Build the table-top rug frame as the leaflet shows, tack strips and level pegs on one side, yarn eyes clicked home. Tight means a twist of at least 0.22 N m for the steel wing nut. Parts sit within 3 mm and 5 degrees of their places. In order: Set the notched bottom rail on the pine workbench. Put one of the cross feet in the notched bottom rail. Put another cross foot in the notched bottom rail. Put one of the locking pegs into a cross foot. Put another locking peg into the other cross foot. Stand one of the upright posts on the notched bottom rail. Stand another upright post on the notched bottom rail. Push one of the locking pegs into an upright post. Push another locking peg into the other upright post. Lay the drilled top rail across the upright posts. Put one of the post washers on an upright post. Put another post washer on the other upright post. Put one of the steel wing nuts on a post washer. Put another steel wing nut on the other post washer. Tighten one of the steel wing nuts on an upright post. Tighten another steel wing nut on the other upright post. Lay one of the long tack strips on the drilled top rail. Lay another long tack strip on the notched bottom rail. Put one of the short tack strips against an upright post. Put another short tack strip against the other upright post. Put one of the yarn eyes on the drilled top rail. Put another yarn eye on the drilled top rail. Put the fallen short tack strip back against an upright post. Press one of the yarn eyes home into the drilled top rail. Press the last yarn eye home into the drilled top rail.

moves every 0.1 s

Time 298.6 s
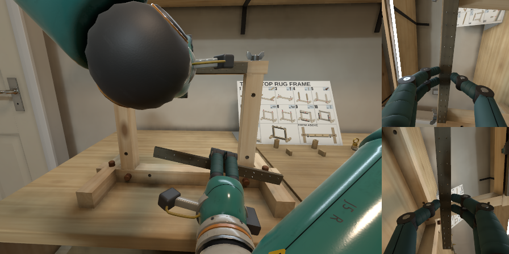C515 R513540325510499600520402497017t500483646i512517646m488517646e569502285 L498492342511495599502600504018t500518646i512483647m488483646e438443288 E500515

Lt500502500i500498500m500498500
Lt500503500i500497500m500497500
Lt500504500i500496500m500496500
Lt500505500i500495500m500496500
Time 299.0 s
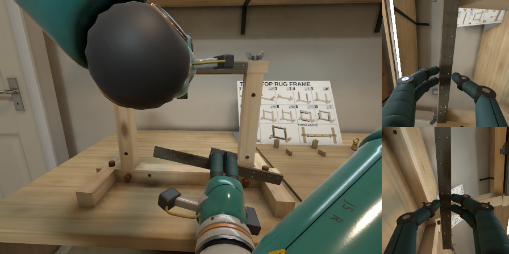C515 R513540325510499600520402497017t500483646i512517646m488517646e569502285 L498492342511495599502600504025t500521646i512480647m488480646e438443288 E500515

hold
hold
hold
hold
L500500499
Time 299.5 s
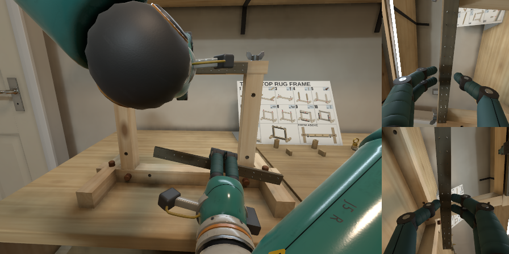C515 R513540325510499600520402497017t500483646i512517646m488517646e569502285 L498492342511495599502600504032t500525646i512476647m488477646e438443288 E500515

L500501497
L499501494
L499500492
L500500492e502497499
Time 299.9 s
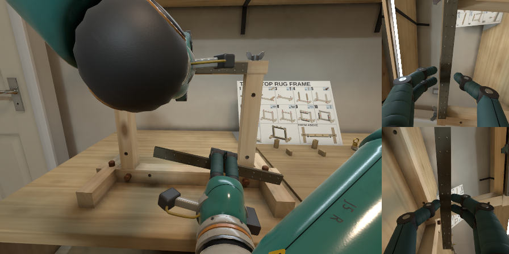C515 R513540325510499600520402497017t500483646i512517646m488517646e569502285 L498492339511496599502600504032t500525646i512476647m488477646e438443288 E500515

L500500493e503497499
hold
hold
hold
hold
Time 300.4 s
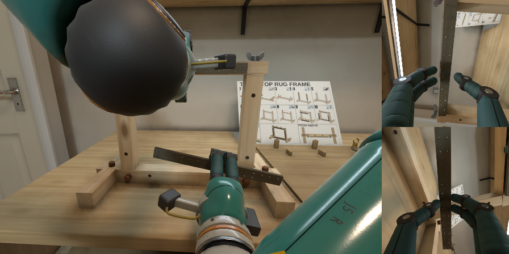C515 R513540325510499600520402497017t500483646i512517646m488517646e569502285 L498493338511495599502600504032t500525646i512476647m488477646e439443288 E500515

Lt500494500i500506500m500504501
hold
Lt500494500i500506500m500505500
Lt500494500i500506500m500506500
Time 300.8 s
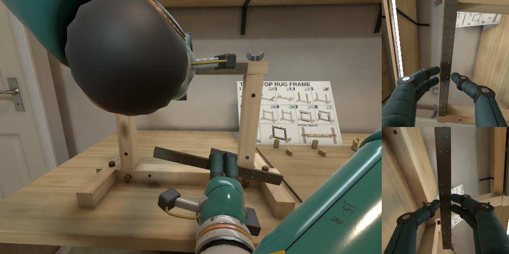C515 R513540325510499600520402497017t500483646i512517646m488517646e569502285 L498493338511495599502600504020t500519646i512482647m488481647e439443288 E500515

Lt500494500i500506500m500506500
Lt500494500i500506500m500506500
Lt500495500i500505500m500506500
Lt500496499i500503499m500503499
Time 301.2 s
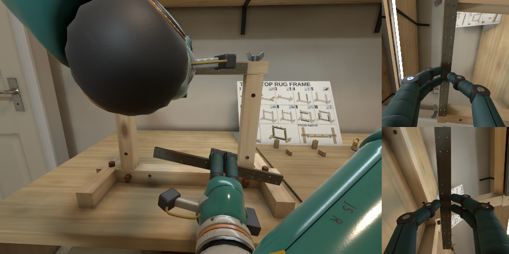C515 R513540325510499600520402497017t500483646i512517646m488517646e569502285 L498493338511495599502600504008t500512646i512488647m488487647e439443288 E500515

Lt500492497i500506498m500506498
Lt500499500i500501500m500502500
L500500501
L500499503t500503501
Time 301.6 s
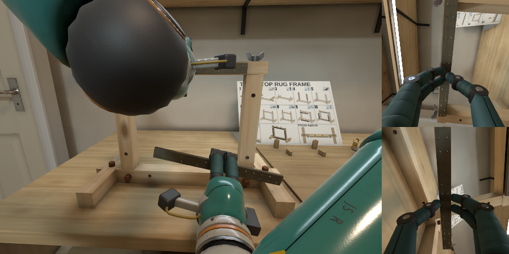C515 R513540325510499600520402497017t500483646i512517646m488517646e569502285 L498493338511495599502600504002t500509645i512491647m488490647e439443288 E500515

L500499504
L500499504
L500500503
L500500503
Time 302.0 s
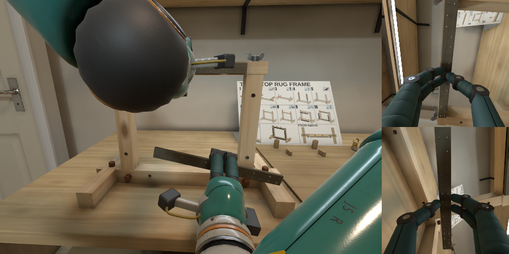C515 R513540325510499600520402497017t500483646i512517646m488517646e569502285 L498492340511495599502600504003t500510645i512491647m488490647e438443288 E500515

L500500503
L500500503
L500500503
hold
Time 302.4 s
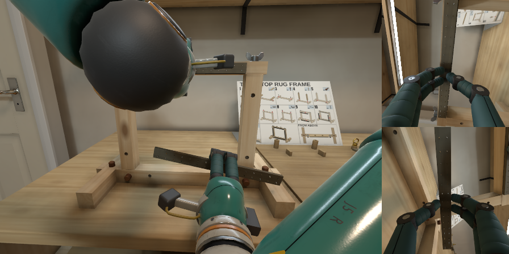C515 R513540325510499600520402497017t500483646i512517646m488517646e569502285 L498492341511495599502600504003t500511645i512491647m488490647e438443288 E500515

hold
Lm500501499
L500500499
hold
L500500499
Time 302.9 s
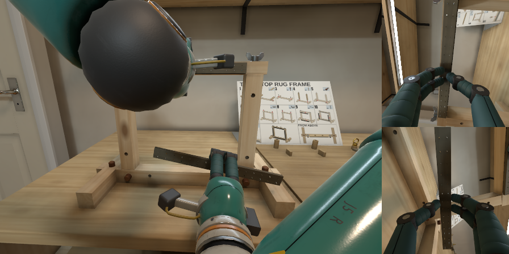C515 R513540325510499600520402497017t500483646i512517646m488517646e569502285 L498492341511495599502600504003t500511645i512491647m488491646e438443288 E500515

L500500498
L500500496
L500500494
L500500495
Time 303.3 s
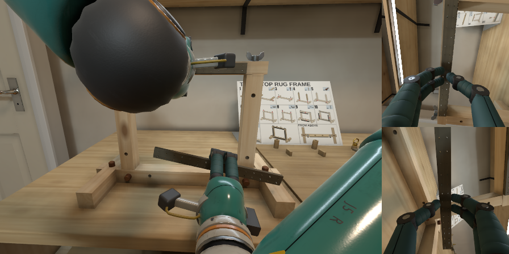C515 R513540325510499600520402497017t500483646i512517646m488517646e569502285 L498492339511495599502600504003t500511645i512491647m488491646e438443288 E500515

hold
L500500499
Lm500500501
hold
L499500496t500509500i500491500m500491500e502497500
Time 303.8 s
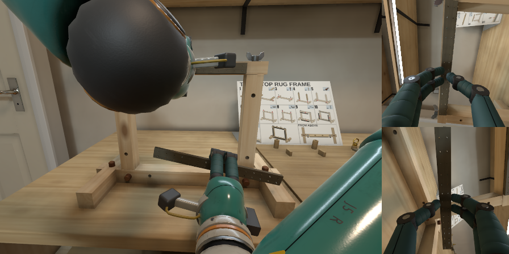C515 R513540325510499600520402497017t500483646i512517646m488517646e569502285 L498492338511495599502600504004t500511645i512490647m488490647e438443288 E500515

L499500488t500517500i500483500m500483500e502497500
L495504483500500505500t500524500i500476500m500476500e503498499
L488508482501500513500t500520500i500480500m500479500e504496498
L480516488502500521500e504496499
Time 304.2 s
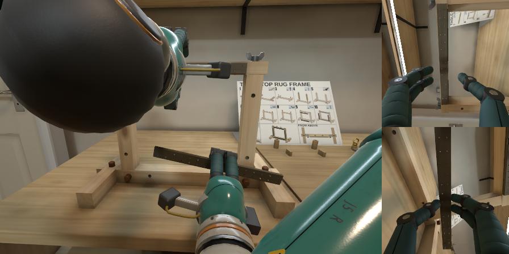C515 R513539325510499600520402497017t500483646i512517646m488517646e569502285 L495494332511496599493600505047t500533646i512469647m488469647e439441287 E500515

L475521499503499528500e506496499
L473522506503499532500e500500500
L472523507503499533500e487509503
L471526507503499534500e479517505
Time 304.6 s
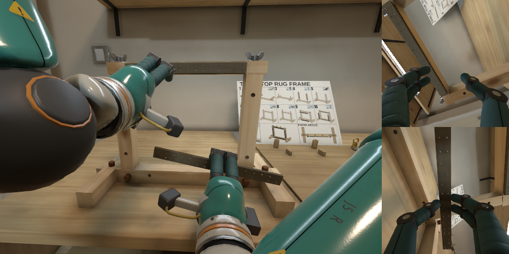C515 R513540325510499600520402497017t500483646i512517646m488517646e569502285 L482505333513497599444582510058t500538646i512464647m488463647e438442288 E500515

L471524507503499534500e476517503
L472523507503499533500e475517502
L473524506502499533500e476518501
L472525506502499534500e476518500
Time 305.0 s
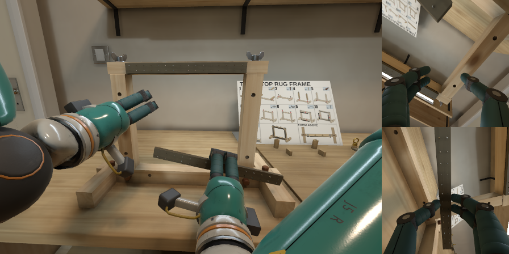C515 R513540325510499600520402497017t500483646i512517646m488517646e569502285 L470515336513499599411545512058t500538646i512463647m488463647e428450289 E500515

L472523507503500533500e476517498
L474523506502500531500e477518497
L479518505502499525500e479516496
L487512503501500517500e485511497
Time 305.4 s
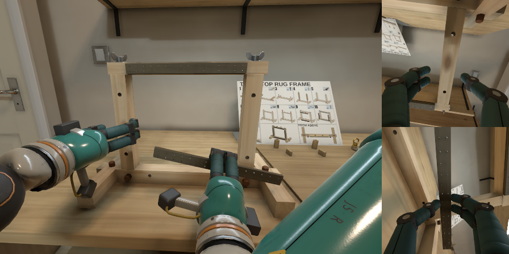C515 R513540325510499600520402497017t500483646i512517646m488517646e569502285 L460524339512500599401504512058t500538646i512463647m488463647e418458288 E500515

L494505501
L499502500500500502500
hold
hold
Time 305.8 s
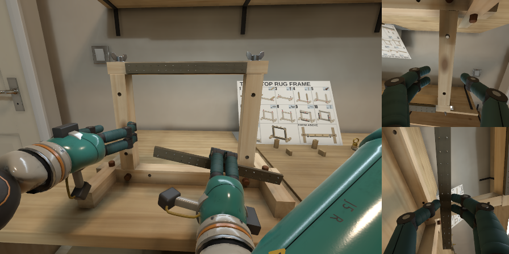C515 R513539325510499600520402497017t500483646i512517646m488517646e569502285 L459525339513500599401500513058t500538646i512463647m488463647e416459287 E500515

L501500505t500498500i500501500m500501500
L501500511t500494499i500505499m500504499e494504498
L502500516t500498500i500501500m500501500e490507497
L502501518500499500500t500494499i500505499m500505499e490509497
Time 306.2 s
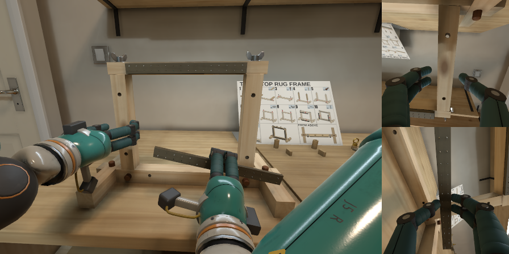C515 R513540325510499600520402497017t500483646i512517646m488517646e569502285 L460525344513500599401500513053t500535645i512466646m488465646e414460287 E500515

L502501517t500499500i500501500m500502500e490510497
L501501515t500495500i500504500m500503500e490509497
L501501511t500501501i500499501m500500501e492508497
L501500507e494505498
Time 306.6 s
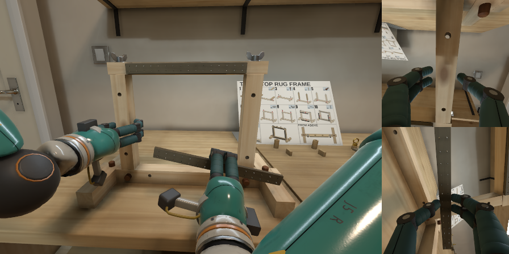C515 R513540325510499600520402497017t500483646i512517646m488517646e569502285 L461525350512500599401500512048t500532646i512468647m488467647e410464286 E500515

L501499504t500503500e496502499
hold
L500499500
hold
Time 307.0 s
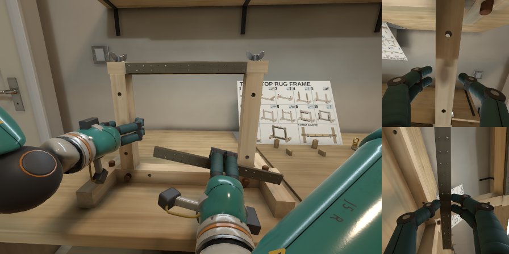C515 R513539325510499600520402497017t500483646i512517646m488517646e569502285 L461525351512500599401500512051t500534645i512467647m488467647e409465285 E500515

Lt500496500i500505500m500505500
Lt500488500i500513500m500512500
Lt500488500m500513500
Li500504500m500507500
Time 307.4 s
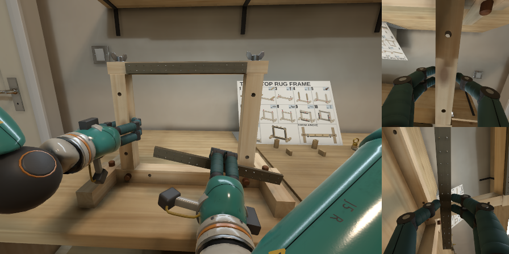C515 R513539325510499600520402497017t500483646i512517646m488517646e569502285 L461525351512500599401500512033t500526646i512476647m488476647e409465285 E500515

Lt500492498i500507498m500506498
Lt500480492i500516494m500515494
Lt500470485i500525490m500524490
hold
Lt500469485i500526490m500525490
L501499500
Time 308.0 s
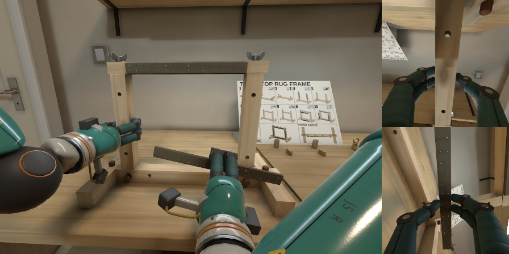C515 R513539325510499600520402497017t500483646i512517646m488517646e569502285 L461525351512500599401500512030t500524645i512477646m488477646e409465285 E500515

L502497500500500501500t500470486e496501498
L503493499500500502500e493500497
L505488499501500503500e495497497
L508482500501500505500
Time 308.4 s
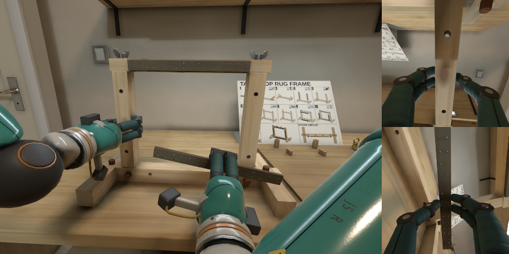C516 R513540325510499600519402497017t500483646i512517646m488517646e569502285 L462523350512501599401497512030t500524645i512477646m488477646e407465284 E500515

L510477500501500506500
L511476499501500506500
L512475499501500507500
L512477500501500507500e509482501
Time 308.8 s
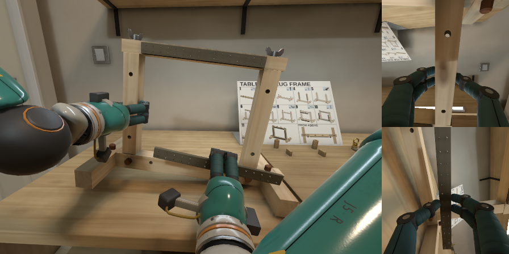C516 R513540325510499600520402497017t500483646i512517646m488517646e569502285 L467513350512501599402486512030t500523645i512477646m488477646e409458284 E500515

L511481500501500506500e509484501
L509484499501500505500e507487501
L507487499500500503500e505490500
L504493500500500502500
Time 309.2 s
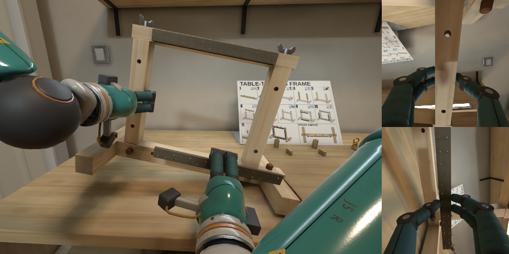C516 R513540325510499600520402497017t500483646i512517646m488517646e569502285 L470507350512501599403481512030t500524645i512477646m488477646e412452284 E500515

hold
hold
L500499499
hold
R491503508e498508496
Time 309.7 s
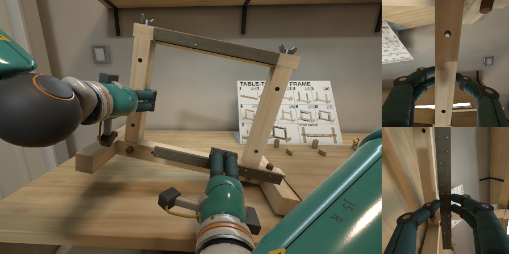C516 R513539325510499600520402497017t500483646i512517646m488517646e569502285 L471506350512501599403480512030t500523645i512477646m488477646e412451284 E500515

R479507520e489514495
R471509527e479511497
R470509529e474507498
R479505520e481502499
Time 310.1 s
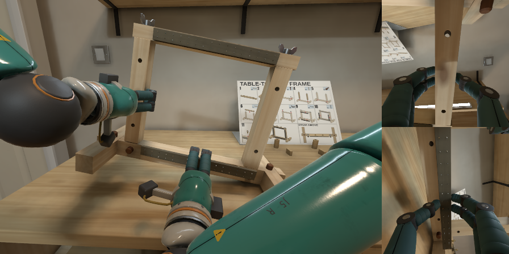C516 R502543335510499599520402497017t500483646i512517646m488517646e561507283 L471507350512501599403480512030t500523645i512477646m488477646e412451284 E500515

R491503508
hold
R501500499500499500500
hold
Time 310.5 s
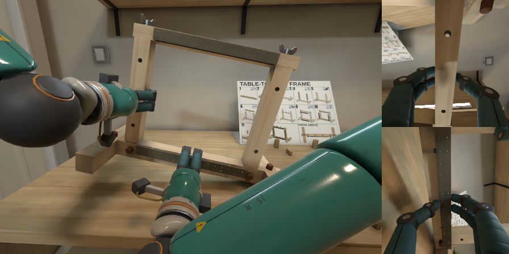C516 R500544337509499600520402497017t500483646i512517646m488517646e559507283 L471506350512501599403480512030t500523645i512477646m488477646e412451284 E500515

hold
R499502501
R498505502499499500500
R498507503
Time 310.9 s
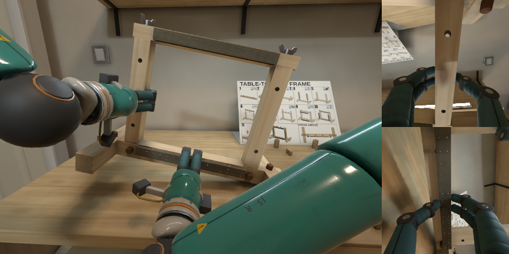C516 R499545338509499600520402498017t500483646i512517646m488517646e559508283 L471507350512501599403480512030t500523645i512477646m488477646e412451284 E500515

R499507504
R499505503
R499502503
R499500503
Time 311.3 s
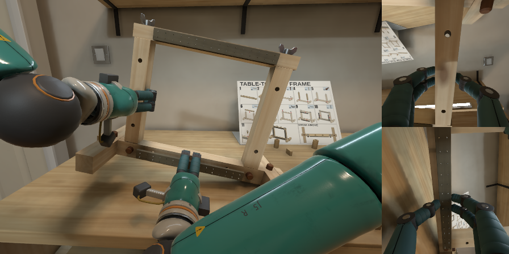C516 R499547339508500600520402498017t500483646i512517646m488517646e558509282 L471507350512501599403480512030t500523645i512477646m488477646e412451284 E500515

R500500502
hold
R501499501
hold
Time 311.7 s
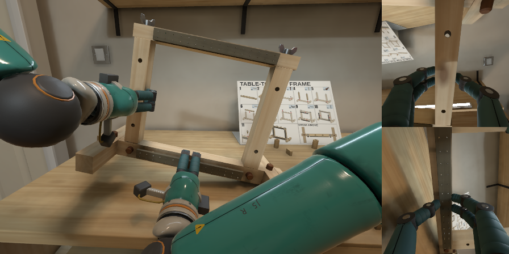C516 R499547340508500600520402498017t500483646i512517646m488517646e558509282 L471507350512501599403480512030t500523645i512477646m488477646e412451284 E500515

R500499501
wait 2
R500500500
hold
R500500501
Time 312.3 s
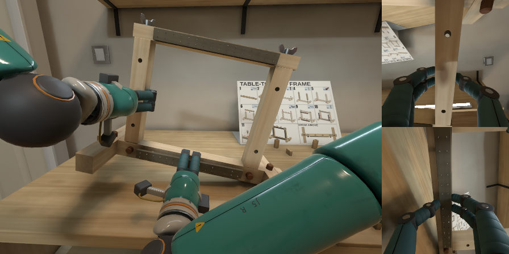C516 R499547341508500600520402498017t500483646i512517646m488517646e558509282 L471507350512501599403480512030t500524645i512477646m488477646e412451284 E500515

R500500503
R500500504501500499500t500513495i500493498m500491497
R500501504504500499500
R500501502504500500500
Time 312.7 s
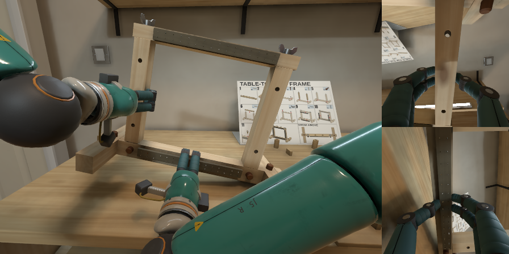C516 R499547342508497600519402496017t500483645i512518646m488517646e558509282 L471507350512501599403480512030t500524645i512477646m488477646e412451284 E500515

hold
hold
Rt500511496m500491497
Rt500505498i500497499m500496499
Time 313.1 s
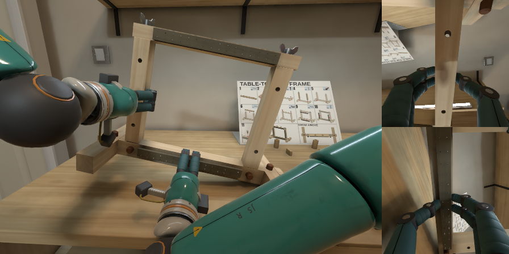C516 R499547342508496600519402494017t500483645i512518646m488517646e557510282 L471507350513501599403480513030t500524645i512477646m488477646e412451284 E500515

Rt500499500i500501500m500501500
Rt500498500i500502500m500502500
Rt500497500i500503500m500503500
Rt500496500i500504500m500503500
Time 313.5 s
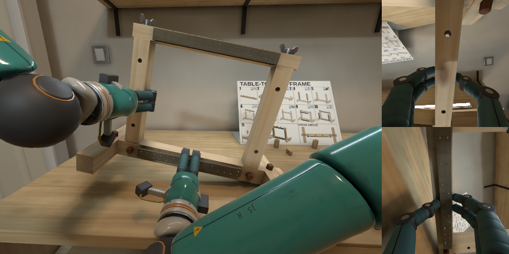C516 R499547342508496600519402494022t500481645i512521646m488520647e557510282 L471507350513501599403480513030t500524645i512477646m488477646e412451284 E500515

Rt500493500i500504500m500504500
Rt500492501i500502500
hold
hold
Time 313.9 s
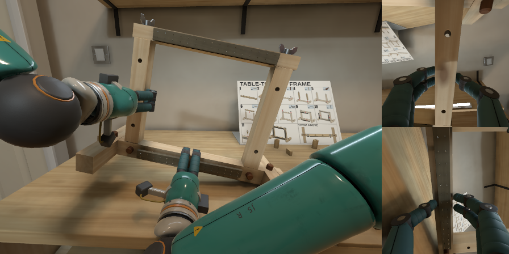C516 R499547342508496600519402494032t500475646i512523646m488523647e557510282 L471507350512501599403480512030t500524645i512477646m488477646e412451284 E500515

Rt500498500
R500500499
R500500498
R499500495t500501500
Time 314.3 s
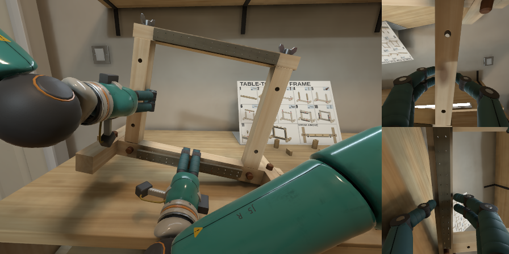C516 R499548342509496600519402494033t500474645i512523646m488524647e557510282 L471507350512501599403480512030t500523645i512477646m488477646e412451284 E500515

R499500492
R499500491
R500500492t500501500
R500500495
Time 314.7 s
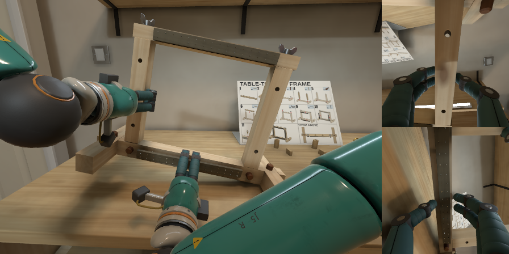C516 R499548339508496600519402494031t500475645i512523646m488524647e557511281 L471507350512501599403480512030t500523645i512477646m488477646e412451284 E500515

Re497498501
R500499499
hold
R500500499500501500500t500501500i500499500m500498500
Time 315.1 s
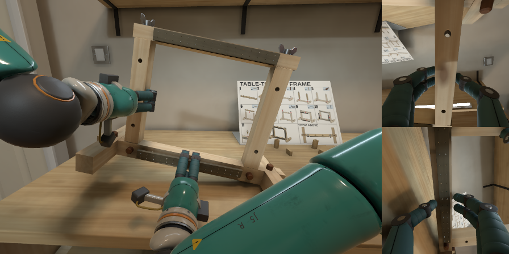C516 R498548338508496600519402494031t500475645i512523646m488524647e557510282 L471507350512501599403480512030t500523645i512477646m488477646e412451284 E500515

Rt500505500i500495500m500494500
R500500500
Rt500505500i500495500m500494500
Rt500505500i500495500m500494500
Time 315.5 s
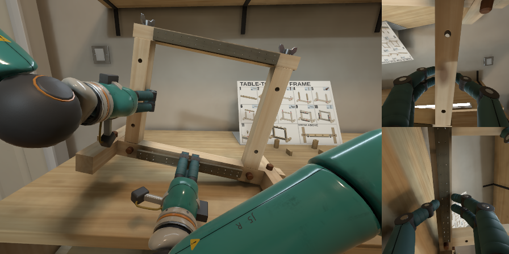C516 R498548338509496599519402494021t500480645i512519646m488518647e557510282 L471507350512501599403480512030t500523645i512477646m488477646e412452284 E500515

Rt500505500i500495500m500494500
Rt500505500i500495500m500494500
Rt500505500i500495500m500495499
Rt500505500i500495500
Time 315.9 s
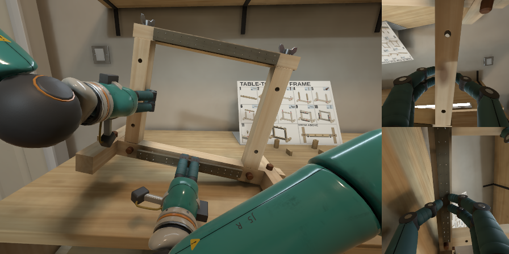C516 R498548338509496599519402494008t500487645i512512647m488511647e557510282 L471507350512501599403480512030t500523645i512477646m488477646e412452284 E500515

Rt500502499i500498499m500497499
Rt500504498i500497498m500495498
hold
R501499501t500504499i500496499m500496499
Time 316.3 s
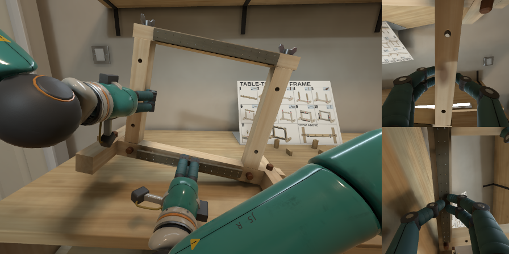C516 R499548338509496599519402494002t500491644i512511646m488507645e557510282 L471507350512501599403480512030t500523645i512477646m488477646e412452284 E500515

R501499502t500503499i500496499m500497499
R500500503t500503498i500496498m500497499
R500500503t500501499i500497499m500499500
R501500503t500502499i500496499
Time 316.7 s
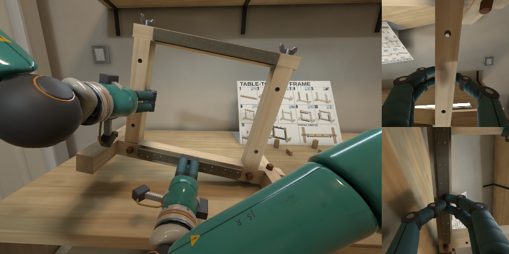C516 R499547340509496599519402494000t500493643i512508645m488506645e557510282 L471507350512501599403480512030t500524645i512477646m488477646e412452284 E500515

R501500503t500502499i500498499m500497499
R500500503t500503499i500498499
R500500503t500504498i500498499m500496498
R500500503i500497499m500495498
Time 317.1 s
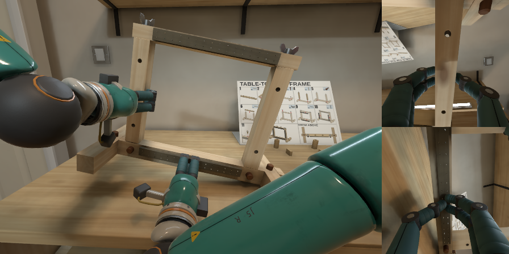C516 R499547341509496599519402494000t500494642i512507645m488507645e557510282 L471507350512501599403480512030t500524645i512477646m488477646e412452284 E500515

R500500503t500505497m500494497
Rt500505498i500496498
hold
R500500500
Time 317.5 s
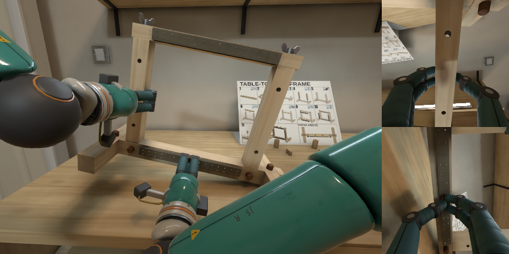C516 R499548341509496599519402494000t500494642i512507645m488507645e557510282 L471507350513501599403480513030t500524645i512477646m488477646e412452284 E500515

hold
R500500499
hold
R500500498
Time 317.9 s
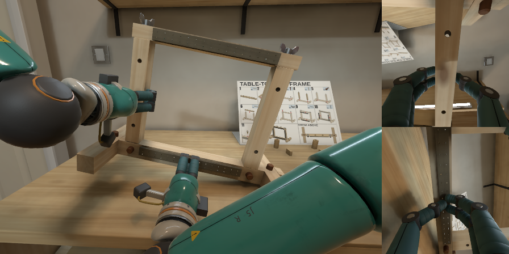C516 R499547341509496599519402494000t500494643i512507645m488507645e557510282 L471507350513501599403480513030t500524645i512477646m488477646e412452284 E500515

R500500496
R500500493
R500500494
hold
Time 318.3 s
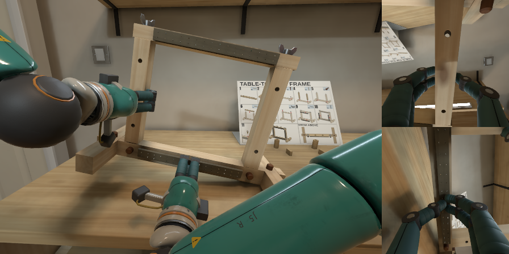C516 R499548339509496599519402494000t500493643i512507644m488506645e557510281 L471507350512501599403480512030t500523645i512477646m488477646e412452284 E500515

hold
hold
R500500499t500504498i500497499m500495498
R500500498t500499500i500501501m500500499
Rt500493502i500506502m500506501
